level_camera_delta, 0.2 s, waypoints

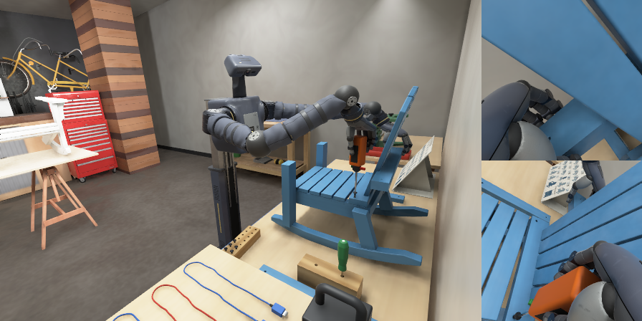R 404 252 833, 0 100 -1, 81 1 58, 36, tips 15 21 124, 22 72 126, 4 72 125, -13 72 122, -27 68 109. L 677 334 1028, 5 100 -4, -71 6 70, 44, tips 15 -17 124, 21 -77 125, 4 -75 126, -13 -74 122, -28 -86 110. Base. Camera 664, -2 30 95, 100 7 0

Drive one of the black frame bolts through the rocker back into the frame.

R498502500500500500485t502531490i499483496m500491497r500496499l500500500 L497496499499502499485t498456483i500530490m500511496r501507498l500499499 B500500500
